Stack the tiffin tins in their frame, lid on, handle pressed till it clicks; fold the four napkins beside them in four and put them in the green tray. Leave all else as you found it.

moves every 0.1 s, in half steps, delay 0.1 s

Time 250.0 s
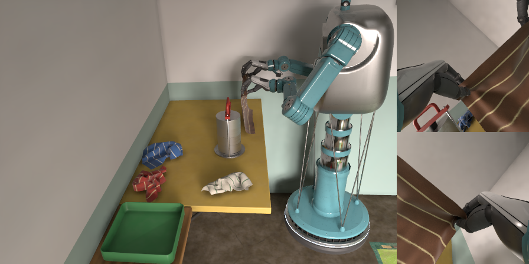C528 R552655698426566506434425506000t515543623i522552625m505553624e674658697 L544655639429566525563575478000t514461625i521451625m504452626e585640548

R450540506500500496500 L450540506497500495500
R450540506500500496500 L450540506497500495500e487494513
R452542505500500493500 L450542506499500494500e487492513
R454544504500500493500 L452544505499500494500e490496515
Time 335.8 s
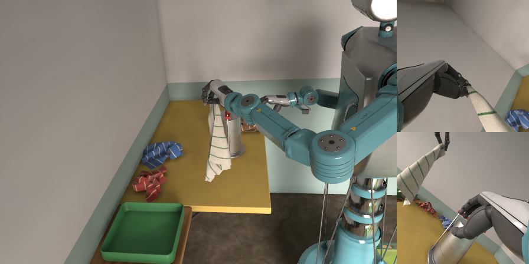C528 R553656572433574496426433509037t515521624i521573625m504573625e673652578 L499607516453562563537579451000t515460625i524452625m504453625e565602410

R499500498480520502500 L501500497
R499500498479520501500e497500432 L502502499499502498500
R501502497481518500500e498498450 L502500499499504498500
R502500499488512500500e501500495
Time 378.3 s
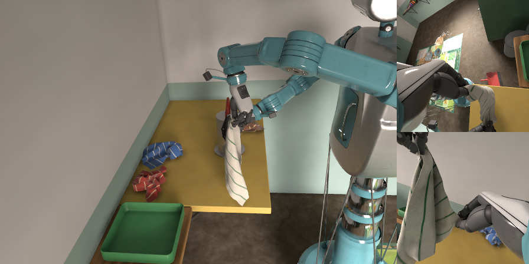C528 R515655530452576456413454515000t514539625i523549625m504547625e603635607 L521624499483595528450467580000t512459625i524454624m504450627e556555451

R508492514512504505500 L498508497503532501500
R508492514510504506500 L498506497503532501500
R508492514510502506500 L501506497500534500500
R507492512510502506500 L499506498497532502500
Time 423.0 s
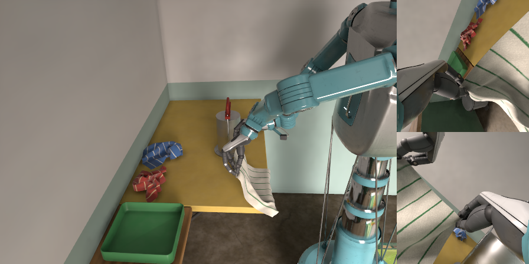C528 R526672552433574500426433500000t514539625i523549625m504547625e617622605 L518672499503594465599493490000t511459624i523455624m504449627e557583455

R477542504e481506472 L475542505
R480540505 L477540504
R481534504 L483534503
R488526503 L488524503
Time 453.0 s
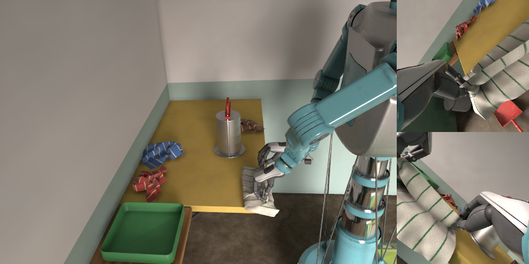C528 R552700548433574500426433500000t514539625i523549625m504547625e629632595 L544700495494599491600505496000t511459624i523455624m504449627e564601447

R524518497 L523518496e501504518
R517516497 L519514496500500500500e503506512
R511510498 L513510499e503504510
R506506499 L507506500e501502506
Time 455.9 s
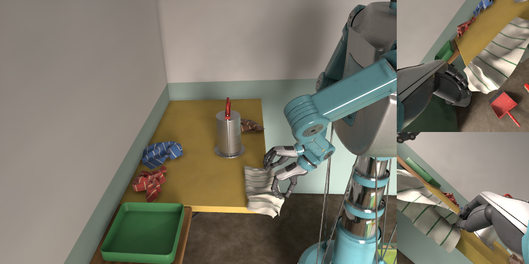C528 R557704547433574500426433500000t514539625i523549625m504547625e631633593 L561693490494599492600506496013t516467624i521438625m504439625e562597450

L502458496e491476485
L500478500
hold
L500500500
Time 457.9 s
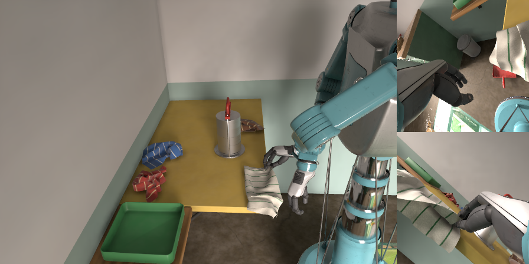C528 R557704547433574500426433500000t514539625i523549625m504547625e631633593 L574696474530595506560477576029t515475624i521431625m504431625e563598437

L558510480493398469500e521520464
L558502489490394467500e523518461
L555496498489390465500e525518460
L545488509485388463500e527516459
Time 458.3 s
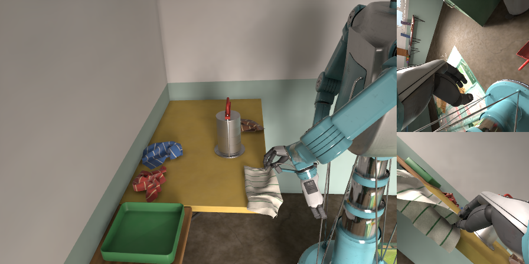C528 R557704547433574500426433500000t514539625i523549625m504547625e631633593 L587697471538588528484477596029t515475624i521431625m504431625e568602429

L533480517484388461500e528514458
L518476522482388457500e530512457
L499472526482388455500e530510457
L481466527484392454500
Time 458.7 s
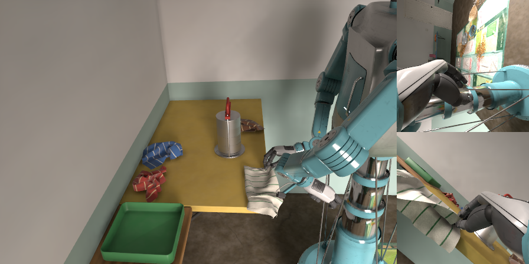C528 R557704547433574500426433500000t514539625i523549625m504547625e631633593 L593693475531583547414503552029t515475624i521431625m504431625e574605420

L463464524483396452500
L446464518487400450500
L433464509490406452500
L425466498493412453500
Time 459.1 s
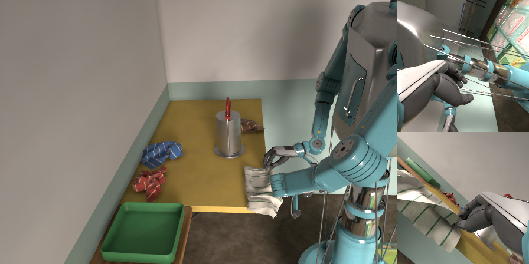C528 R557704547433574500426433500000t514539624i523549625m504547625e631633593 L583685480520580557411539477029t515475624i521431625m504431625e580607411

L418468488497418455500
L418470479502426460500
L420472471504434463500
L427474467504442467500
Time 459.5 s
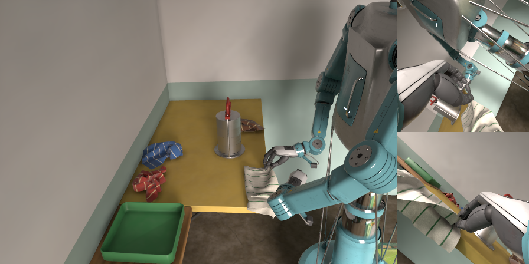C528 R557704547433574500426433500000t514539624i523549625m504547625e631633593 L565678478510577564454560435029t515475624i521431625m504431625e586607405

L436476466505452474500
L446482467506460478500
L455486471506468483500
L469488479505478488500
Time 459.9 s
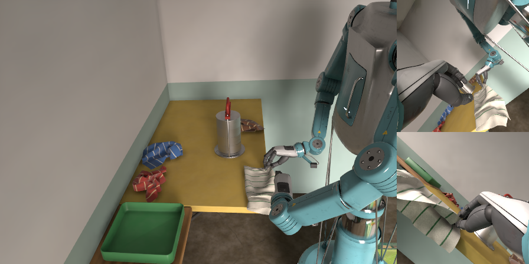C528 R557704547433574500426433500000t514539624i523549625m504547625e631633593 L552673471503573568491568427029t515475624i521431625m504431625e590606400

L483494487503486494500
L492498495
L497500499
hold
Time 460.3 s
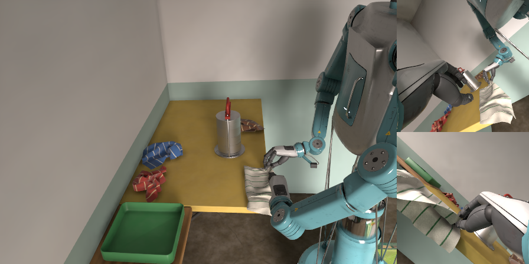C528 R557704547433574500426433500000t514539624i523549625m504547625e631633593 L548672468500572570500570428029t515475624i521431625m504431625e591606399

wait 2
R500498500 L500502500
Re500504507 L500508500e499506498
Re501510513 L500514500e501514497
Re501516518 L500520500e505522497
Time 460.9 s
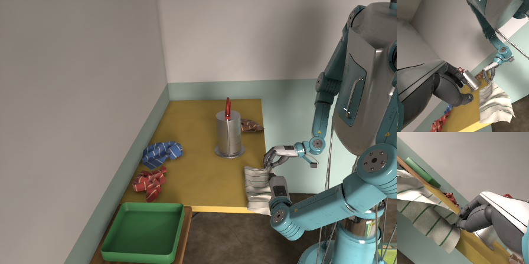C528 R557704547433574500426433500000t514539624i523549625m504547625e631634593 L548673468500572570500570428029t515475624i521431625m504431625e591606400

R500498500e502518522 L500524500e505528497
Re503522524 L502530499e505534497
Re503526524 L500534500e505538497
Re502528527 L500538500e502540496
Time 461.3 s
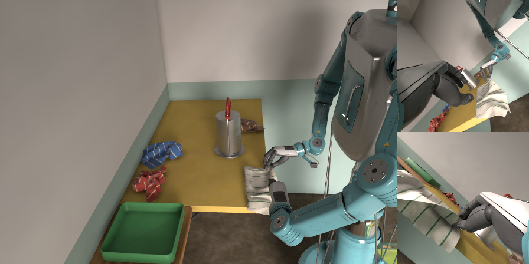C528 R557704547433575500425433500000t514539624i523549625m504547625e632638598 L548679468500572570500570428029t515475624i521431625m504431625e592612399

Re502530527 L500540500499500498500e502542496
Re501530525 L500542500e502544496
Re500530523 L500542500e503546498
Re501532521 L500542500e502544499
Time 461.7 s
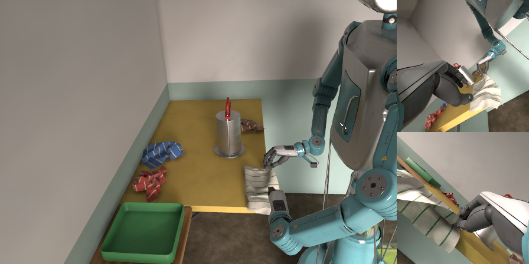C528 R557704547433575500425433500000t514539624i523549625m504547625e632644603 L548688468500572569501569428029t515475624i521431625m504431625e592621399

Re501532521 L500542500e501544497
Re498532520 L500540500e501542495
Re498532520 L500536500e501540495
Re499528514 L500530500e501534495
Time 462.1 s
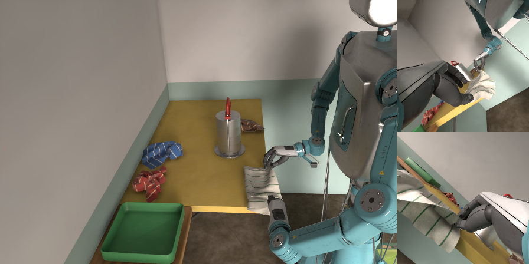C528 R557704547433574500426433500000t514539624i523549625m504547625e632651608 L548697468500572569501569428029t515475624i521431625m504431625e592631398

R500502500e500524512 L500528500e502530496
Re498518508 L500522500e502526499
Re499514505 L500518500e502520499
L500510500e502512499
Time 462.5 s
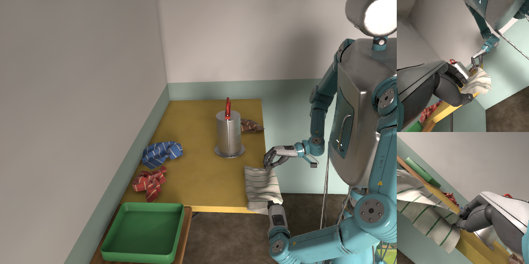C528 R557704547433574500426433500000t514539624i523549625m504547625e632656611 L548702468500572569501569428029t515475624i521431625m504431625e593638397

Le502508499
L500502500
hold
hold
L496510509505504501500t500502500i500497500m500497500
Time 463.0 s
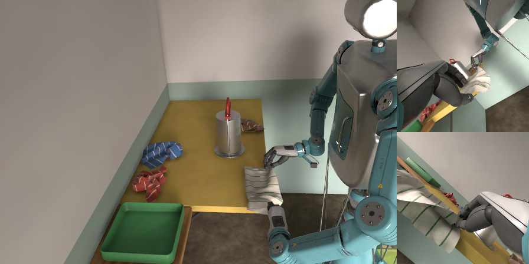C528 R557704547433574500426433500000t514539624i523549625m504547625e632657611 L548703468500572569501569428029t515475624i521431625m504431625e593640397

L492520521510506501500t500503500
L491526536512508500500t500508500i500492500m500492500
L491526545513510502500t500503500i500498500m500498500
L496520549510506501500t500507500i500494500m500494500
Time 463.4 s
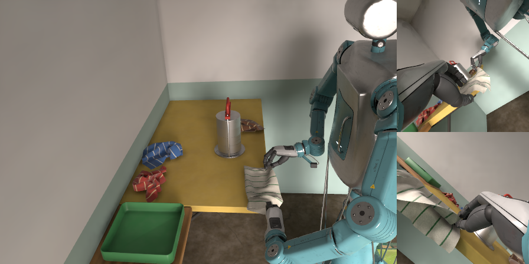C528 R557704547433574500426433500000t514539624i523549625m504547625e632657611 L547706473503568574498574432035t515478624i521428625m504428625e590645404

L502512550504502500500t500502500i500498500m500498500
L505506548t500506500i500495500m500494500
L505504544t500501500i500499500m500499500
L505506536
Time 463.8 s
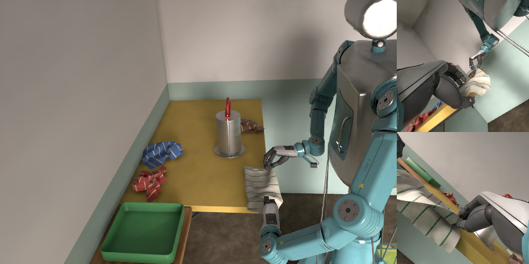C528 R557704547433574500426433500000t514539624i523549625m504547625e632657611 L547709483505564577495577436045t515483624i521423625m504423625e587650412

L503508528t500496500i500503500m500503500
L502510520t500498500i500501500m500501500
L500512512t500493500i500504500m500501500
L495512508t500496500i500504500m500504500
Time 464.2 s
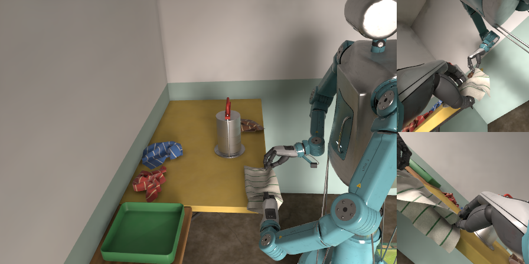C528 R557704547433574500426433500000t514539624i523549625m504547625e632657611 L548711490505564577495577436044t515482624i521424625m504423625e587651415

L491508505i500502500m500501500
L487504498t500492498i500506499m500504499
L487502494t500501500i500499500m499500500
L486500492t500496500i500503500m500502500
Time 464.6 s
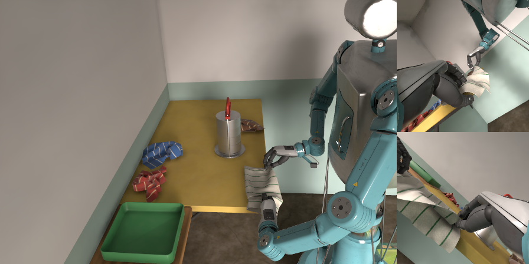C528 R557704547433574500426433500000t514539624i523549625m504547625e632657611 L546713491505564577495577436036t515477624i521427625m504425625e586653419

L486500492t500503501i500499501
L486500492t500498500i500502500m500501500
L488500491t500503500i500499500m500501500
L490500492t500502500
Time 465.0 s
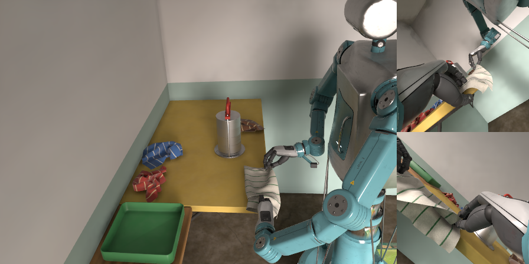C528 R557704547433574500426433500000t514539624i523549625m504547625e632657611 L543713489505564577495577436033t515476624i521429625m504427625e584652421

L492500495i500499500
L496500498
hold
hold
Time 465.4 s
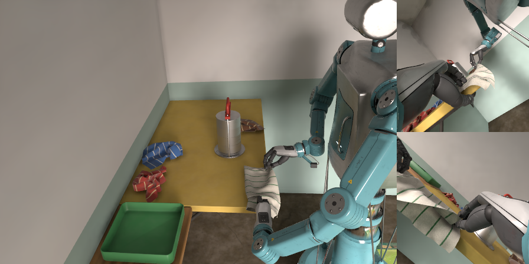C528 R557704547433574500426433500000t514539624i523549625m504547625e632657611 L542713488505564577495577436035t515478624i521428625m504428625e583652422

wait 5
L500496500
L504492502
L509492504
L516492507
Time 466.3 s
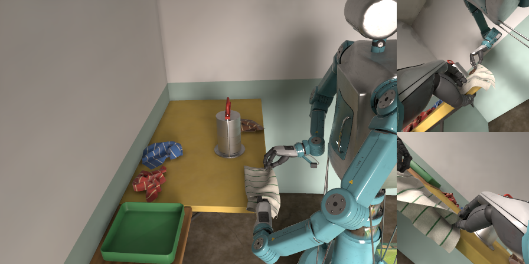C528 R557704547433574500426433500000t514539624i523549625m504547625e632657611 L542712488505564576496577436035t515478624i521428625m504428625e583652420

L519496509
L522500510
L517504509
L508510505
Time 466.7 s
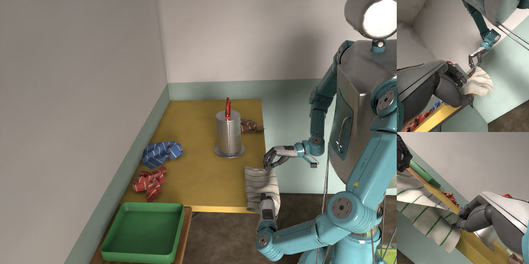C528 R557704547433574500426433500000t514539624i523549625m504547625e632657611 L546711490505564576495577436035t515478624i521428625m504428625e586652417

L502512503
L500510500
L494506497
L488502495
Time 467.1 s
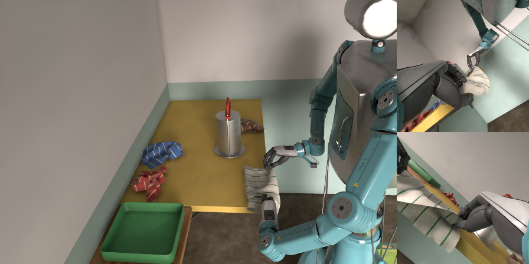C528 R557704547433574500426433500000t514539624i523549625m504547625e632657611 L547713490505564577496577436035t515478624i521428625m504428625e586653418

L487502494i500501500
L484502493
L484502493m500501500
L487502494i500502500m500502500
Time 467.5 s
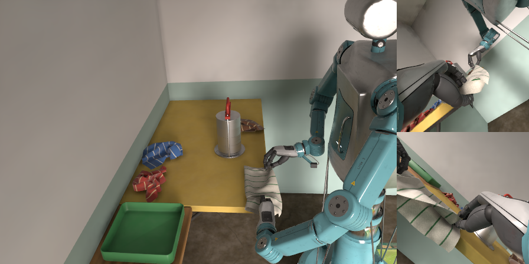C528 R557704547433574500426433500000t514539624i523549625m504547625e632657611 L544713489505564577495577436036t515478624i521427625m504427625e584653421

L490502494
L491502496
Li500503500
hold
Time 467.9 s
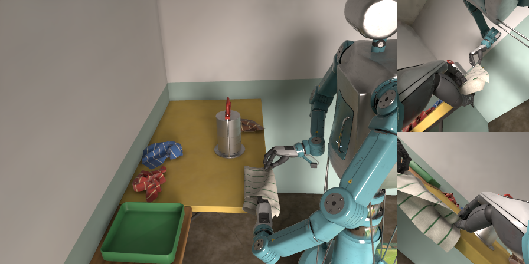C528 R557704547433574500426433500000t514539624i523549625m504547625e632657611 L542713488505564577495577436036t515478624i521427626m504427625e583652423

Lm500503500
hold
Li499503499
hold
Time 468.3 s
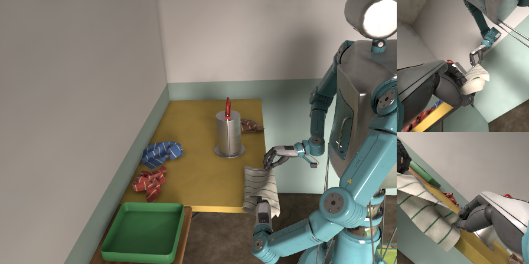C528 R557704547433574500426433500000t514539624i523549625m504547625e632657611 L542713488505564577495577436035t515478624i521428625m504428626e582652423

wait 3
Lm500503499
L500502500t500497500i500504500m500505499
L500500500i500502500m500503500
L501496502t501491498i500506499m500504499
L500494504t501485496i500510497m500506498
L500494504t501486497i500510498m500506498
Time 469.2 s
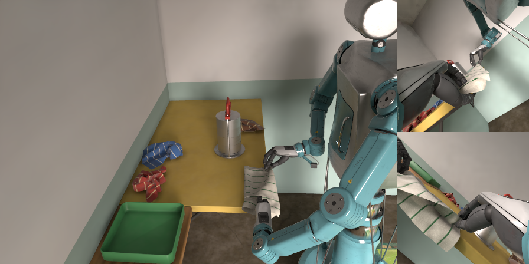C528 R557704547433574500426433500000t514539624i523549625m504547625e632657611 L542713488505564577495577436029t515475624i521430625m504430626e583652422

L499492503
L501492502t500495499i500505499m500503500
L499492503t500496499i500505499m500504500
L500492504
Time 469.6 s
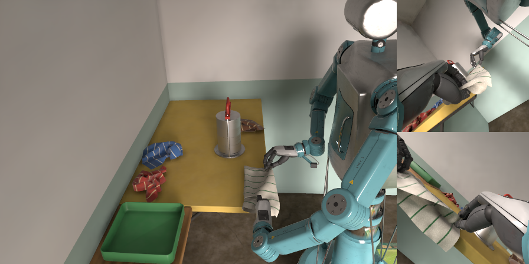C528 R557704547433574500426433500000t514539624i523549625m504547625e632657611 L542711489505564576495577436008t516461621i521439623m504436624e583651420

L500492504t500497500i500503500m500503500
L500494504t500497500i500503500m500503500
L499496503t500497500
Lt500496499i500504499m500503499
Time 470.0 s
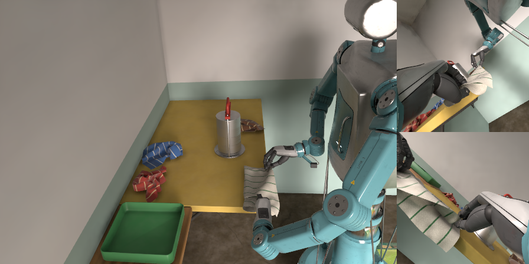C528 R557704547433574500426433500000t514539624i523549625m504547625e632657611 L542710490505564576496577436002t517458621i521443623m504440624e583651419

Lt500495499i500505499m500503499
L500500500
Lm500503500
Lt500494498i500506498m500503500
hold
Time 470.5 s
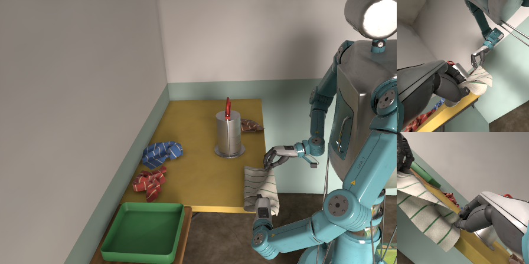C528 R557704547433574500426433500000t514539624i523549625m504547625e632657611 L542709490505564577495577436001t517458622i521443624m504442624e583651419

Lt500493498i499507498m500503499
Lm500503499
hold
Lm500504499
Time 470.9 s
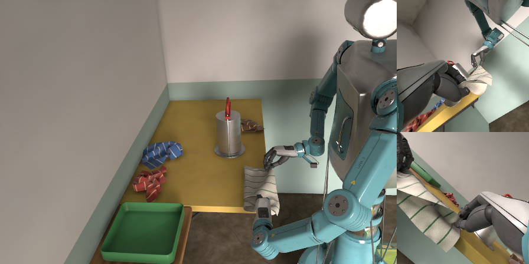C528 R557704547433574500426433500000t514539624i523549625m504547625e632657611 L542709490505564577495577436000t516458622i520443624m504443624e583651419

Ri497488495 Lt500492497i500508497
R502500499t502511496i497494497m500500498
R504500500t501505498i498499499m500504499
R511496498t501495500i498509500m500512500
R518492499t502499500i499505500m500506500
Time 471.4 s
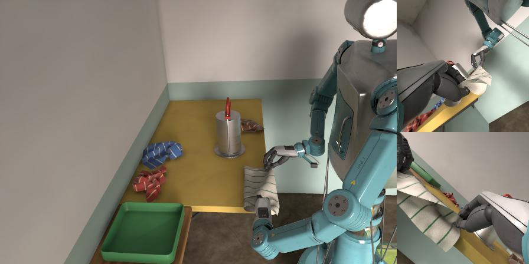C528 R558704547433574500426433500000t514540624i522550625m504549625e632657611 L542709490505564577495577436000t516458622i521443624m504444625e583651419

R527486498t502493500i499511499m500510500
R534482499t501497500i499505500m500503500
R536474502t500492500i500508500m500508500
R538466510t500496500i500503500m500503500
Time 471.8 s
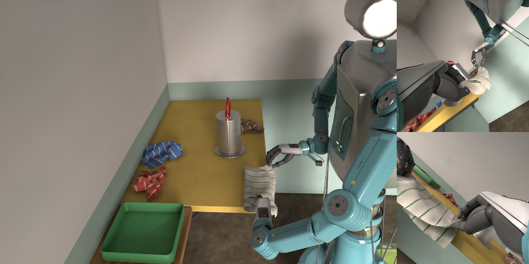C528 R563701547433574500426433500009t516535624i521559625m504560625e635657613 L542709490505564577495577436000t517458622i521443624m504444625e583651419

R542454528t500492500i500507500m500508500
R546448547t500497500i500503500m500502500
R540450564t500494500i500506500m500505500e523438563
R532456574
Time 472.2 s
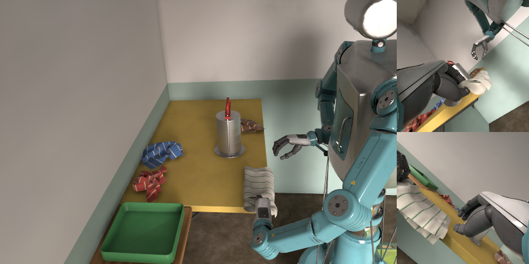C528 R572692552433574500426433500022t515528624i521565625m504566625e641650621 L542709490505564577495577436000t516458622i521443624m504444625e583651419

R524462581
R522468580
R514476566
R508484549
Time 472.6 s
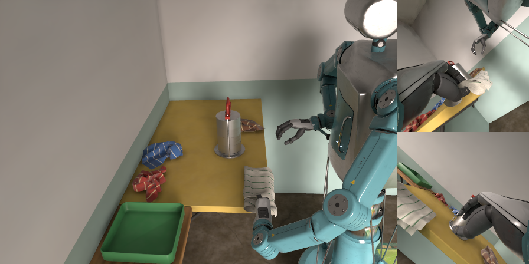C528 R579683569433574499426433500029t515525624i521569625m504568625e646633634 L542709490505564577495577436000t516458622i521443624m504444625e583651419

R504492526
hold
hold
hold
hold
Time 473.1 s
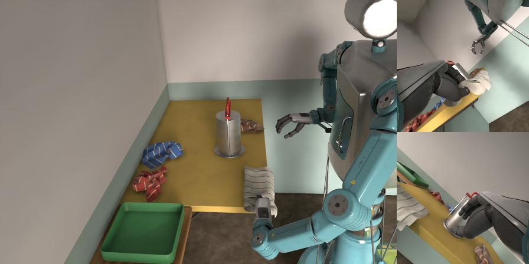C528 R580681575433574500426433500029t515525624i521569625m504569625e647626637 L542709490505564577495577436000t516458622i521443624m504444625e583651419

hold
L501494502498500501500
L502488503497500499500
L501484506496500500500
L501480509494500501500t500495498i500506498m501502499
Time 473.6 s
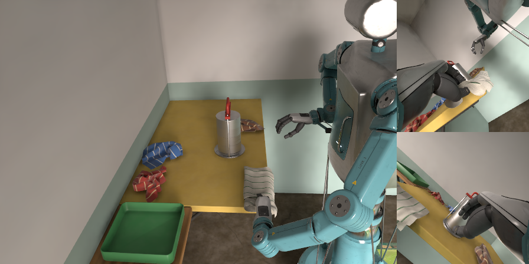C528 R580681575433574500426433500029t515525624i521569625m504569625e647627637 L542708490505566575496576435000t516459622i521443624m504444624e584650417

L502474511493500500500t499498500i500503500m501501500
L503472512490500499500t500497499i500504499
L502466520488500500500t500496499m500502499
L504462526485500502500t500494498i500506498m500503499
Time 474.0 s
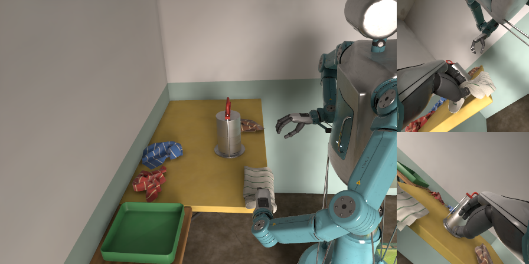C528 R580681575433574500426433500029t515525624i521569625m504569625e647627637 L542702493505570571495571430000t516459623i521444625m505444625e584646411

L505462532483500503500t500493498
L506464534482500501500t500492498i499507498m500503499
L505466536481500500500t500490497i499508497m500503498
L504466537479500501500t500489496i499509497m500504498
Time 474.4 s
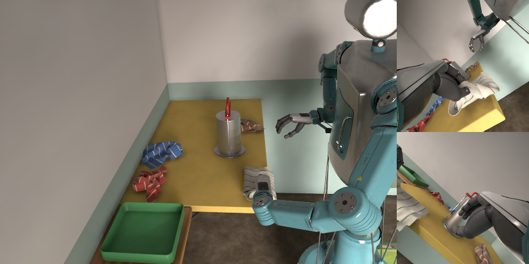C528 R580681575433574500426433500029t515525624i521569625m504569625e647627637 L543695499504579561495561421000t517459623i521444625m504445625e581640406

L505470539478500502500m500505498
L505472544478500502500
L507476547478502502500
L507480547475502501500t500488495i500510496
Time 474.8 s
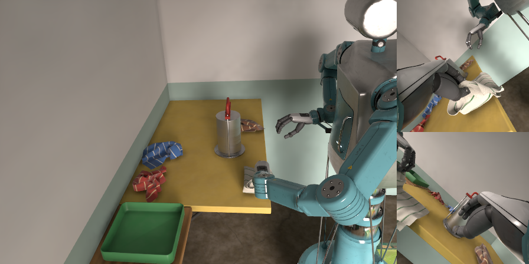C528 R580681575433574500426433500029t515525624i521569625m504569625e647627637 L545689508503588547494547412000t516459623i521444625m504446625e573631407

L505484548477500500500
L504486546478498502500
L506490538482500501500
L504494526487500501500
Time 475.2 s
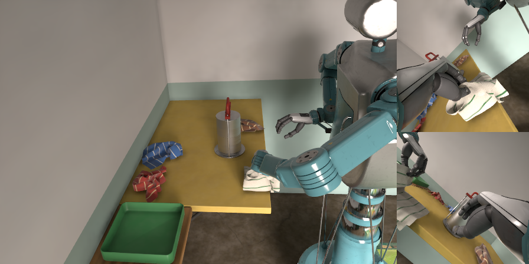C528 R580681575433574500426433500029t515525624i521569625m504569625e647627637 L546686517501595532493532405000t517459623i522445625m504446625e559617417

L503498512
L500500504
hold
L500500500
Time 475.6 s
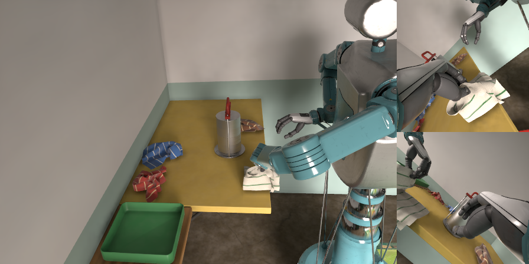C528 R580681575433574500426433500029t515525624i521569625m504569625e647627637 L546686519501596528493528404000t517459623i522445625m504446625e555610423

L501500502
L504500514495500499500
L504502526488498500500
L505506539485498502500
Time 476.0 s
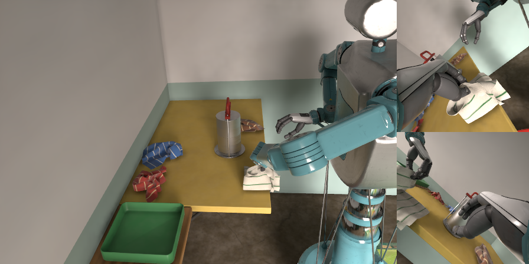C528 R580681575433574500426433500029t515525624i521569625m504569625e647627637 L547686521502597525494525404000t517459623i522445625m504446625e554608425

L505510544480498502500
L504514546479496501500
L504518546479496501500
L505522544479496501500
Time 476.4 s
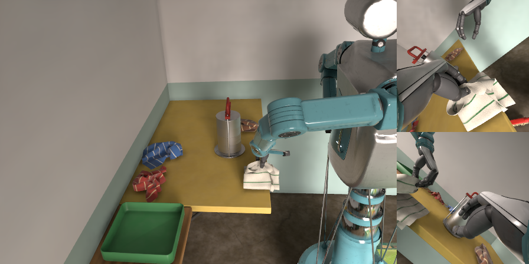C528 R580681575433574500426433500029t515525624i521569625m504569625e647627637 L548689530501599512496512401000t517459623i522445625m504446625e548595447

L504524542479494501500
L505526539480494502500
L505530536482496501500
L503530533484498500500
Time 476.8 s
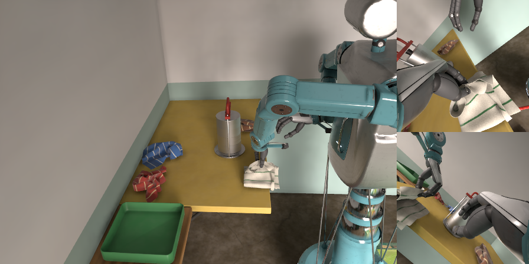C528 R580681575433574500426433500029t515525624i521569625m504569625e647627637 L549694538500600497499497400000t517459623i522445625m504446625e551589469

L505530527488498500500e517520548
L503528521491500501500e511526531
L503526517492500502500e508528521
L501520513494500501500e505524513
